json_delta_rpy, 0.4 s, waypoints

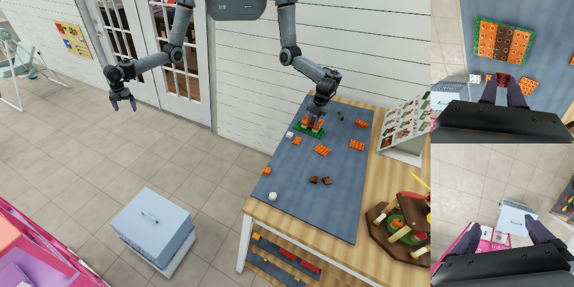R 415 -602 1007, 0 0 -100, 0 100 0, 94. L 462 419 973, 0 -1 -100, 55 83 0, 25. Base. Camera 1385 -20 1698, -71 -6 -70, -6 100 -2

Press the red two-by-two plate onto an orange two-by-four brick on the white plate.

{"right": {"position": {"x": -0.1, "y": 0.4, "z": -0.7}}, "left": {"position": {"x": -40.6, "y": 49.1, "z": 1.8}, "rotation": {"roll": 0.1, "pitch": 0.3, "yaw": -1.3}, "grip": 0.00}, "base": {"forward": 0.1, "left": 0.0, "turn_left": 0.0}}
